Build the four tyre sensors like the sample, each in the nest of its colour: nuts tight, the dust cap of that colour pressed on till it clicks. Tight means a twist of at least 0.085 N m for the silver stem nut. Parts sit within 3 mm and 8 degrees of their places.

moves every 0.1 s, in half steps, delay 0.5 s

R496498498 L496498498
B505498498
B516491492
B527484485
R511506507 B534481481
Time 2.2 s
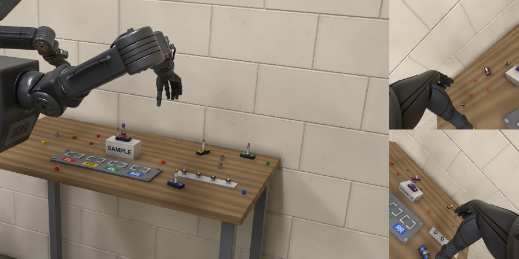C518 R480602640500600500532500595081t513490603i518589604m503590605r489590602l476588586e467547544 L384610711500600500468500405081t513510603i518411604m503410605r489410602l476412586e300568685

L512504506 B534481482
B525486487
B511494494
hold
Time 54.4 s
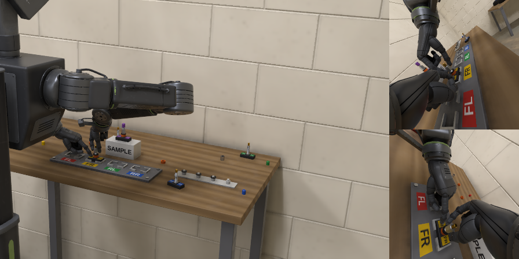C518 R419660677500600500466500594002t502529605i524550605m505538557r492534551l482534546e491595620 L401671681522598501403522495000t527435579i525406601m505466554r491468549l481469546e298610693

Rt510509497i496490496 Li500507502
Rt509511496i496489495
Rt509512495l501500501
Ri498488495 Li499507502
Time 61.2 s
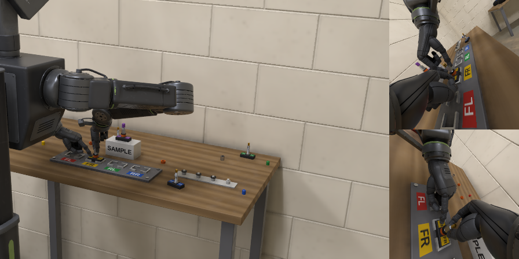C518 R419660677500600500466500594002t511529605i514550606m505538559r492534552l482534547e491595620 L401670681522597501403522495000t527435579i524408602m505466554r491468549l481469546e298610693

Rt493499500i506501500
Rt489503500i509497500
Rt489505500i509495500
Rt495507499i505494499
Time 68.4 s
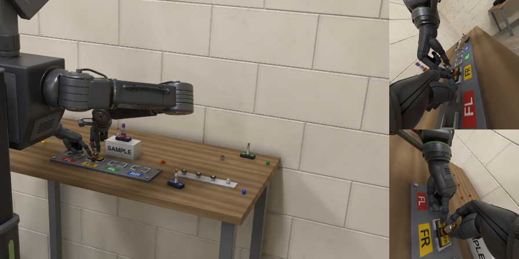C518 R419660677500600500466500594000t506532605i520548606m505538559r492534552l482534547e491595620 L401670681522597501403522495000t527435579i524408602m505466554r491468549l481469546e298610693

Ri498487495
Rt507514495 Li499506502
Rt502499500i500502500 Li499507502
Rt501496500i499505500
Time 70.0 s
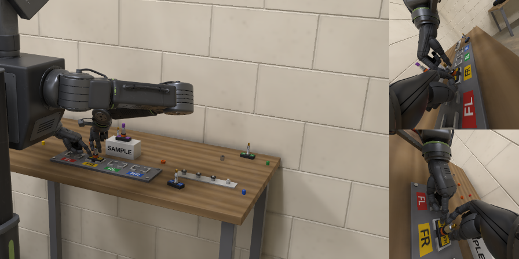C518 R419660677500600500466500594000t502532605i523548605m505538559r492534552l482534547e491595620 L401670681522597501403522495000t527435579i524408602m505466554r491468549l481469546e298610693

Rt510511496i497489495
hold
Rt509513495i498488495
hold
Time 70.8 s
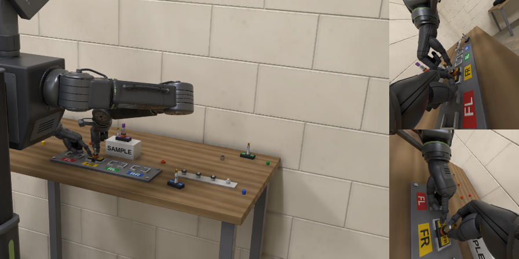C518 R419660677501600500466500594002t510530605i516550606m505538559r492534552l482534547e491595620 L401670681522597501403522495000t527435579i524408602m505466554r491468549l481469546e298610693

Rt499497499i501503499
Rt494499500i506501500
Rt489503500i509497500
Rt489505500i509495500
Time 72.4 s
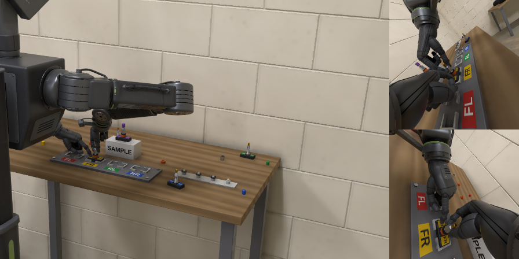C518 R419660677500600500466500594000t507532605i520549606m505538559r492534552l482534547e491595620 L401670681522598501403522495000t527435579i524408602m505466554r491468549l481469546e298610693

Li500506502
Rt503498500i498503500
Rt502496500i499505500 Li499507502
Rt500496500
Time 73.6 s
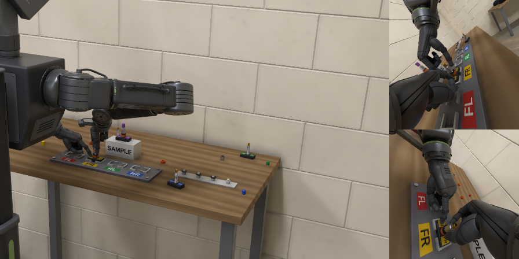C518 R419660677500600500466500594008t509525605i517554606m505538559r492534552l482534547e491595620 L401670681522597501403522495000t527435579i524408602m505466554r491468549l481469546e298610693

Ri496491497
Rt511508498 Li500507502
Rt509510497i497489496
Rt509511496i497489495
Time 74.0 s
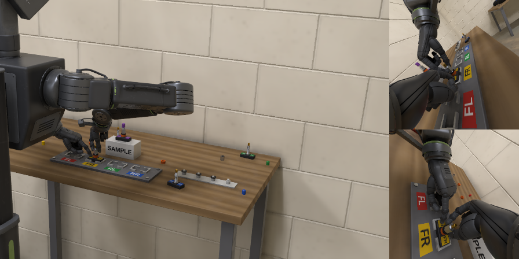C518 R419660677500600500466500594000t504533604i522548605m505538559r492534552l482534547e491595620 L401670681522597501403522495000t527435579i524408602m505466554r491468549l481469546e298610693

Ri497488495
Rt509513495
Ri499487495
hold
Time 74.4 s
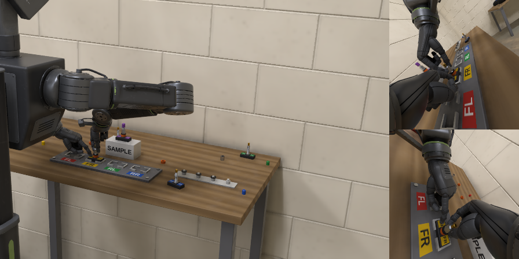C518 R419660677500600500466500594000t507531605i519549606m505538559r492534552l482534547e491595620 L401670681522597501403522495000t527435579i524408602m505466554r491468549l481469546e298610693

Rt502499500i498501500
Rt502496500i499505500 Li499507503
Ri499505500
Rt497498499i502503499 Li499507503
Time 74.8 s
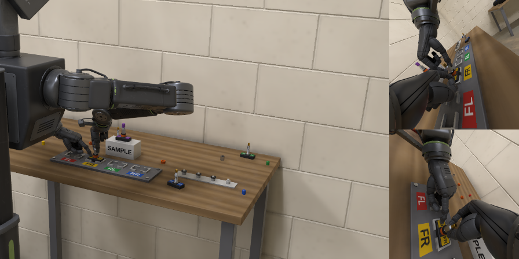C518 R419660677500600500466500594002t511529605i515550606m505538559r492534552l482534547e491595620 L401670681522598501403522495000t527435579i524408602m505466554r491468549l481469546e298610693

Rt492500500i507500500
Rt489503500i510497500 Li499506502
Rt490505500i509495500 Li499507502
Rt496507499i503493499
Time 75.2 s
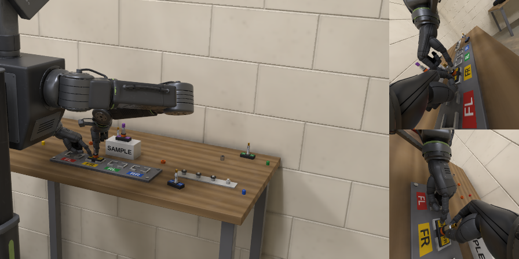C518 R419660677500600500466500594006t513526605i513553606m505538559r492534552l482534547e491595620 L401670681522597501403522495000t527435579i524408602m505466554r491468549l481469546e298610693

Rt504510499i497490498 Li500506502
Rt510513498i494487497
Rt512508499i495490497
hold
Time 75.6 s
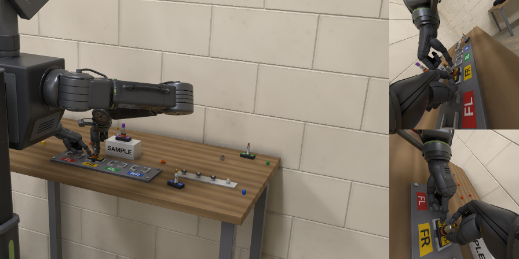C518 R419660677500600500466500594008t507526605i519554606m505538559r492534552l482534547e491595620 L401670681522597501403522495000t527435579i524407602m505466554r491468549l481469546e298610693

Ri497491496 Li499507502
Rt510510497i497490496
Rt509511496i496489495
hold
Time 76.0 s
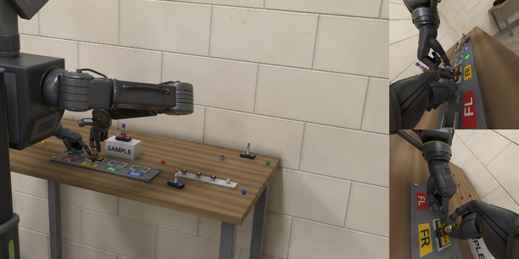C518 R419660677500600500466500594000t504533605i521547606m505538559r492534552l482534547e491595620 L401670681522597501403522495000t527435579i524407602m505466554r491468549l481469546e298610693

Rt508513495i497488495
Rt508514495
hold
Rt502500500i499500500
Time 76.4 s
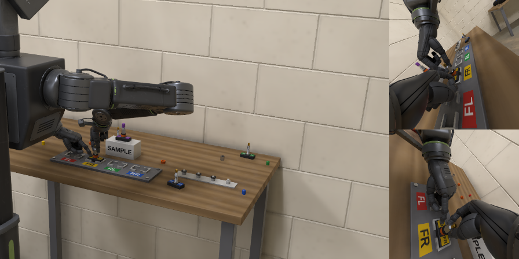C518 R419660677500600500466500594000t508531605i519549606m505538559r492534552l482534547e491595620 L401670681522597501403522495000t527435579i524408602m505466554r491468549l481469546e298610693

Rt501498500i499503500
Rt501496500i499505500
Rt499497499i501504499
Rt494499499i505502499
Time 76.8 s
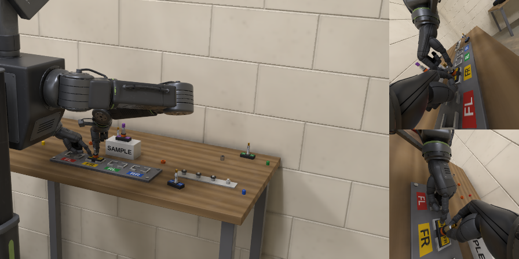C518 R419660677500600500466500594002t511529605i514550606m505538559r492534552l482534547e491595620 L401670681522597501403522495000t527435579i524408602m505466554r491468549l481469546e298610693

Rt490502500i509498500
Rt489505500i510495500
Rt494506500i506494500
Rt502509499i500492499
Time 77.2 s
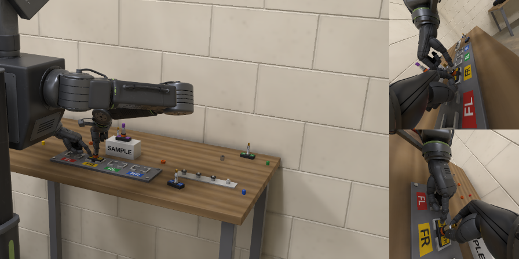C518 R419660677500600500466500594007t513526605i513554606m505538559r492534552l482534547e491595620 L401670681522597501403522495000t527435579i524408602m505466554r491468549l481469546e298610693

Rt509512498i495488497 Li500507503
Rt510513498i494487496
Rt510507499i495491497
Rt510507498 Li500506502
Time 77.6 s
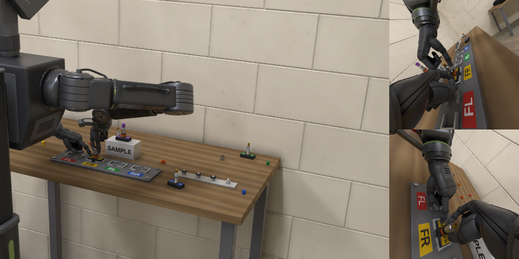C518 R419660677500600500466500594005t503528605i523552605m505538559r492534552l482534547e491595620 L401670681522598501403522495000t527435579i524408602m505466554r491468549l481469546e298610693

Rt511508497 Li500507502
Rt510510497i497490496
Rt509512496i497489495 Li499506502
Li499507502
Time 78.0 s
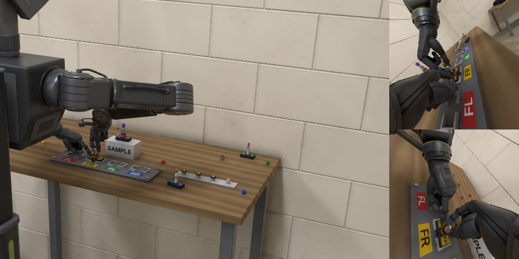C518 R419660677500600500466500594000t505533605i521547605m505538559r492534552l482534547e491595620 L401670681522597501403522495000t527435579i524407602m505466554r491468549l481469546e298610693

Rt508514495i498488495
hold
hold
Rt502499499i499502500
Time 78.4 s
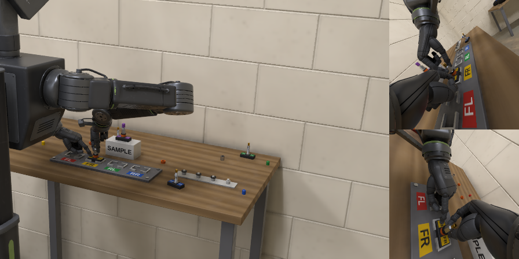C518 R419660677500600500466500594001t509530605i518549606m505538559r492534552l482534547e491595620 L401670681522597501403522495000t527435579i525408602m505466554r491468549l481469546e298610693

Rt501496499i499505500
R499500498
Rt496498500i503503500
Rt492501500i508500500
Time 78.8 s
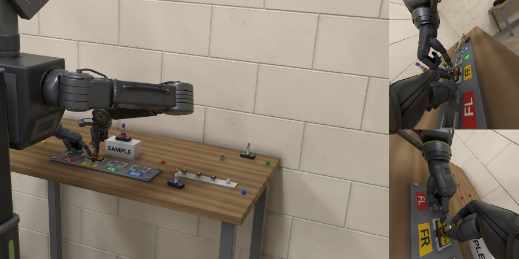C518 R419660677500600500466500594003t512529605i513550605m505538559r492534552l482534547e491595620 L401670681522597501403522495000t527435579i524408602m505466554r491468549l481469546e298610693

Rt489504500i511496500
Rt491506500i508494500
Rt498507500i502493499
Rt506511499i497490497
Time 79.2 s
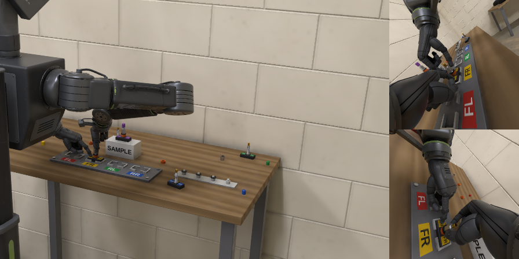C518 R419660677500600500466500594008t513526604i513554605m505538559r492534552l482534547e491595620 L401670681522597501403522495000t527435579i524408602m505466554r491468549l481469546e298610693

Rt510513498i494487496
Rt511508499i495490497
Ri496491497
Rt510508498
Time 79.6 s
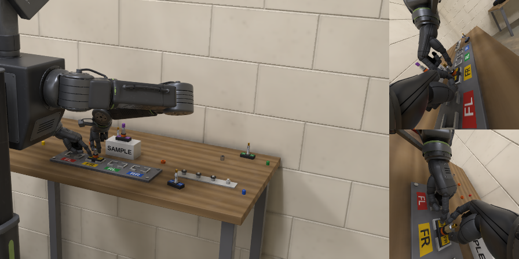C518 R419661677500600500466500594003t502529605i524550606m505538559r492534552l482534547e491595620 L401670681522597501403522495000t527435579i524408602m505466554r491468549l481469546e298610693

Rt510510497i497490496
Rt509511496i496489495
Rt510511496
Rt509512495i497488495
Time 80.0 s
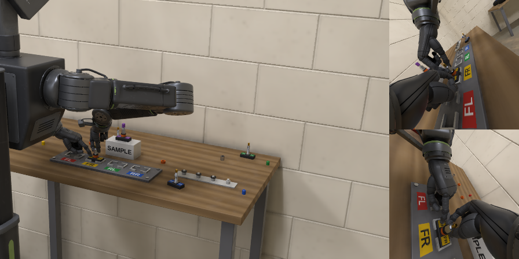C518 R419660677500600500466500594000t506532605i520548606m505538559r492534552l482534547e491595620 L401670681522597501403522495000t527435579i524408602m505466554r491468549l481469546e298610693

Rt508514495
Li499507502
Rt502500500i498501500
Rt502497500i498504500
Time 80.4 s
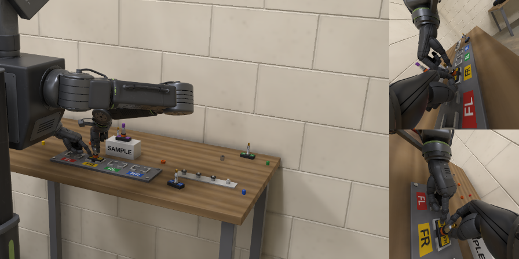C518 R419660677500600500466500594001t508530605i518549606m505538559r492534552l482534547e491595620 L401670681522597501403522495000t527435579i524408602m505466554r491468549l481469546e298610693

Rt502496500i498505500
Rt499497499i501503499 Li499507503
Rt494499500i506501500
Rt490503500i510497500
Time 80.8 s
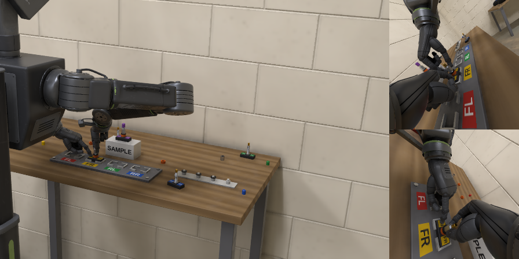C518 R419661677500600500466500594003t512529605i514550606m505538559r492534552l482534547e491595620 L401670681522597501403522495000t527435579i524408602m505466554r491468549l481469546e298610693

Rt490505500i510495500
Rt495507499i505494499 Li499506502
Rt503510499i499491498
Rt509512498i495488497
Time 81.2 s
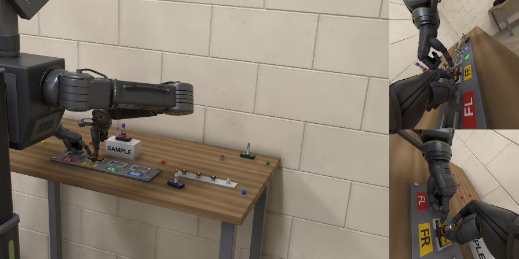C518 R419661677500600500466500594008t512525605i514554605m505538559r492534552l482534547e491595620 L401670681522598501403522495000t527435579i524407602m505466554r491468549l481469546e298610693

Rt510512498i494488496 Li500506502
Rt511507499i495491497
hold
Rt510509497i496491496
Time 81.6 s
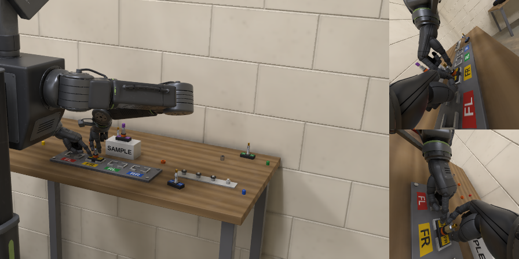C518 R419661677500600500466500594002t502529605i524550605m505538559r492534552l482534547e491595620 L401670681522597501403522495000t527435579i524407602m505466554r491468549l481469546e298610693

Rt509511496i496490495
Rt509512495i497489495
Ri498488495 Li499507502
Rt508514495
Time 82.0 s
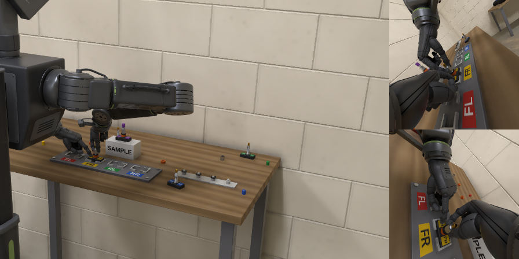C518 R419660677500600500466500594000t505532605i521548605m505538559r492534552l482534547e491595620 L401670681522597501403522495000t527435579i524407602m505466554r491468549l481469546e298610693

hold
hold
Rt501498499i498502500
Rt501496499i498505500
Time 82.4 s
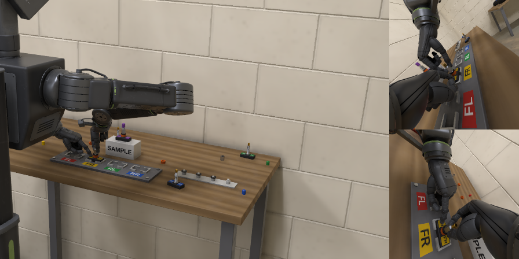C518 R419660677501600500466500594002t510530605i516550605m505538559r492534552l482534547e491595620 L401670681522597501403522495000t527435579i524407602m505466554r491468549l481469546e298610693

Rt500496500i499505500
Rt496498500i504503500
Rt491501500i509499500
Rt489505500i510496500
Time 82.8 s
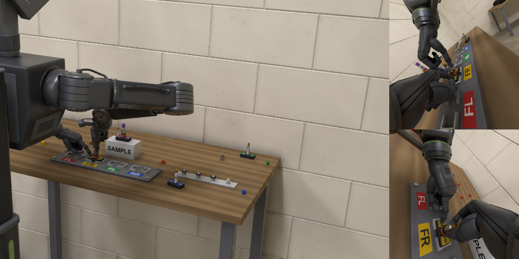C518 R419661677500600500466500594003t513529605i514550605m505538559r492534552l482534547e491595620 L401670681522597501403522495000t527435579i524408602m505466554r491468549l481469546e298610693

Rt492506500i507494500
Rt500508500i501492499
Rt507511498i496489497 Li500507502
Rt510513498i494487496
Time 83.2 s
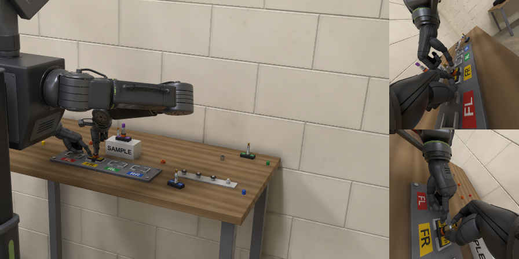C518 R419661677500600500466500594009t511525605i515555605m505538559r492534552l482534547e491595620 L401670681522597501403522495000t527435579i524408602m505466554r491468549l481469546e298610693

Rt511507499i495491497
hold
Rt510508498
Rt509510497i497490496
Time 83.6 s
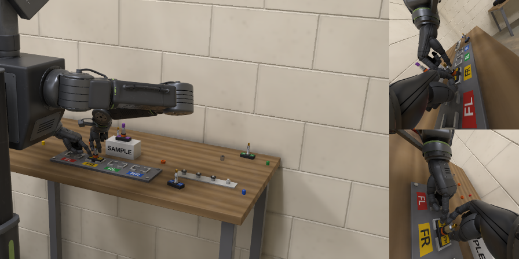C518 R419661677500600500466500594000t502530605i524549605m505538559r492534552l482534547e491595620 L401670681522597501403522495000t527435579i524408602m505466554r491468549l481469546e298610693

Rt509511496i497489495
Rt509512495i496488495
hold
Rt508514495
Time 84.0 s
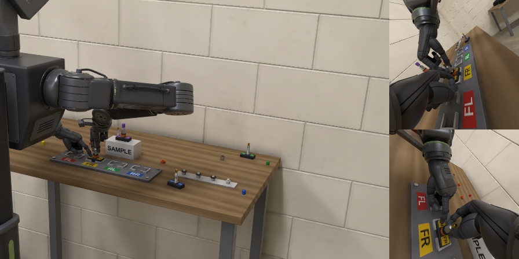C518 R419660677500600500466500594000t507531606i520549606m505538559r492534552l482534547e491595620 L401670681522598501403522495000t527435579i524408602m505466554r491468549l481469546e298610693

Li499507503
Rt501500500i499501500
Rt501497500i500504500
R499500498t500496500i499505500 Li499507502
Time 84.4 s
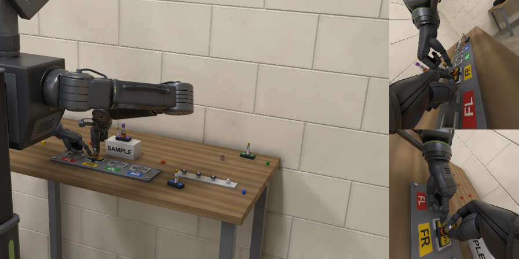C518 R419661677500600500466500594002t510529605i515550606m505538559r492534552l482534547e491595620 L401670681522598501403522495000t527435579i524408602m505466554r491468549l481469546e298610693

Rt497497499i502503499 Li499506502
Rt492500500i506501500
Rt489503500i510497500 Li499507502
Rt490505500i509495500
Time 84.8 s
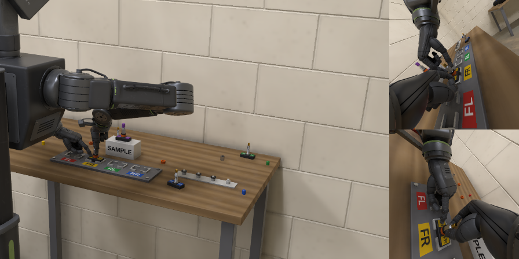C518 R419661677500600500466500594004t513528605i513551606m505538559r492534552l482534547e491595620 L401670681522597501403522495000t527435579i524408602m505466554r491468549l481469546e298610693

Rt497507499i504493499
Rt505511499i498490498
Rt510513498i494488497
Rt511508499
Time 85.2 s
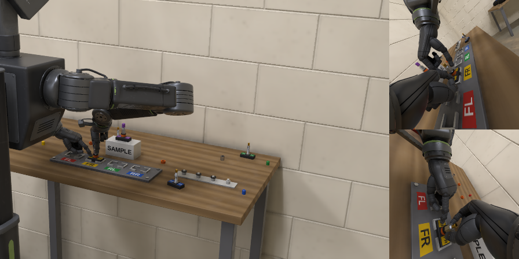C518 R419661677500600500466500594009t508525605i517554605m505538559r492534552l482534547e491595620 L401670681522597501403522495000t527435579i524407602m505466554r491468549l481469546e298610693

Ri496491497
Rt510508498 Li500507502
Rt509510497i497490496
Rt509511496i497489495
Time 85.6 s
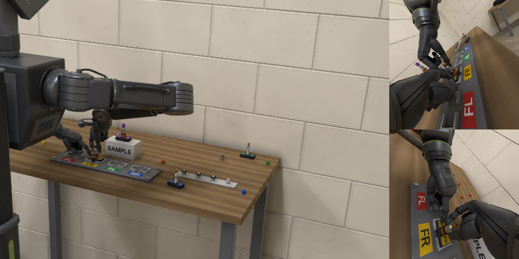C518 R419661677500600500466500594000t503532605i523548605m505538559r492534552l482534547e491595620 L401670681522597501403522495000t527435579i524408602m505466554r491468549l481469546e298610693

Ri497489495
Rt509513495i498488495 Li499507503
Ri498488495
Ri499487495
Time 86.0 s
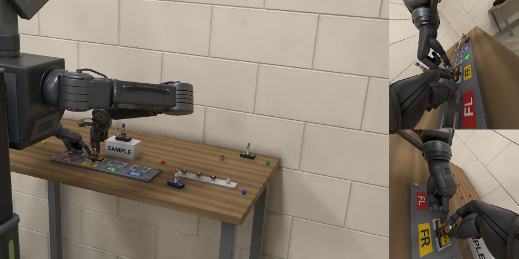C518 R419661677500600500466500594000t507531605i520549606m505538559r492534552l482534547e491595620 L401670681522598501403522495000t527435579i524408602m505466554r491468549l481469546e298610693

Rt503500500i498501500
Rt502498500i498503500
Rt502496500i499505500
Rt499497499i500503499
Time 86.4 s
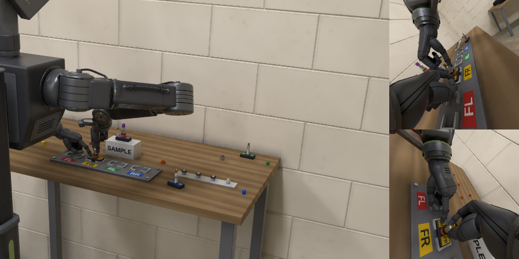C518 R419661677500600500466500594002t510529605i516550606m505538559r492534552l482534547e491595620 L401670681522598501403522495000t527435579i524407602m505466554r491468549l481469546e298610693

Rt494499500i505502500 Li500506502
Rt490502500i509498500
Rt489505500i510496500
Rt494506499i506494499
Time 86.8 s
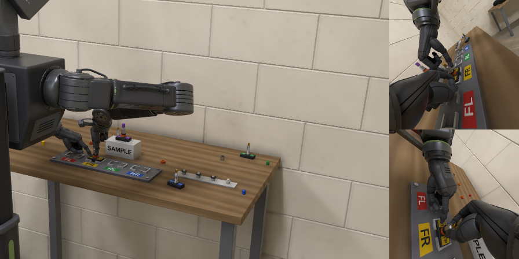C518 R419661677500600500466500594005t513527605i513552606m505538559r492534552l482534547e491595620 L401670681522597501403522495000t527435579i524408602m505466554r491468549l481469546e298610693

Rt502509499i500492499
Rt508512498i495488497
Rt510512498i494487496
Rt511507499i496491497
